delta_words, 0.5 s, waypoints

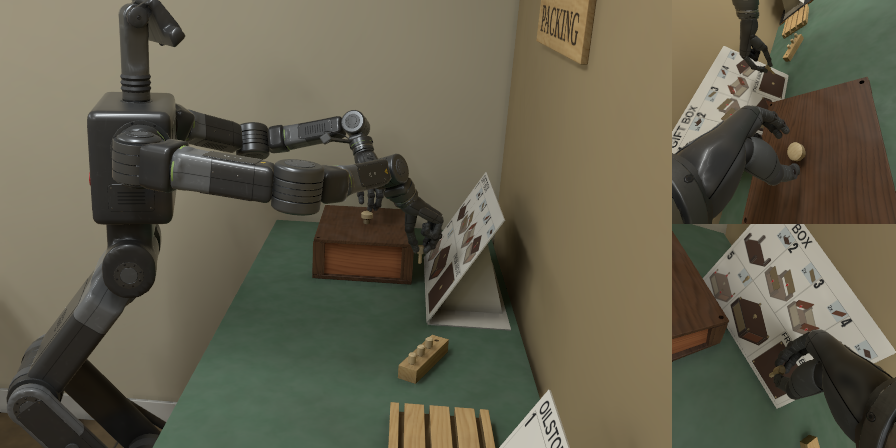R 219 612 1658, 0 100 -1, 92 0 38, 8, tips 15 36 124, 24 60 125, 7 58 125, -10 41 57, -22 41 51. L 104 595 1950, 2 100 -1, -43 2 90, 51, tips 15 -14 125, 24 -79 126, 6 -80 126, -10 -41 66, -22 -39 59. Base. Camera 766, 1 32 95, 100 -3 0

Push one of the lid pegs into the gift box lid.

R left 9 up 22 away 123 tipaway 0 close 8t502512496i499494498m500494497r500500500l500501499 L right 0 close 1t500500500i500499500m500500500r500500499l500499500 B500500500
